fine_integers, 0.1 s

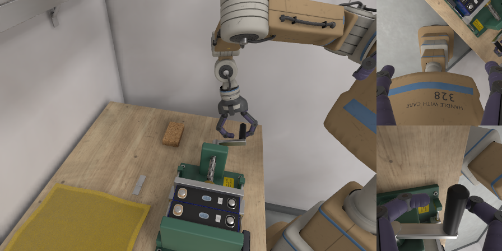R 201 -378 1018, -8 39 -92, -67 66 34, 27, tips 0 -20 130, 0 24 132. L 279 -56 1412, 0 0 -100, 0 -100 0, 126, tips 0 75 146, 0 -74 147. Camera 657 -19 1574, -42 -60 -68, -84 55 3
20089,-37826,101760,-11083,27966,6146,2748,0,-2026,12968,0,2382,13177,27856,-5647,141168,-31396,-6,25,12610,0,7457,14601,0,-7407,14654

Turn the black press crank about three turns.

20205,-37928,102009,-11085,27966,6134,2499,0,-2152,13043,0,1994,12977,27872,-5651,141166,-31392,-4,32,12610,0,7457,14601,0,-7406,14654
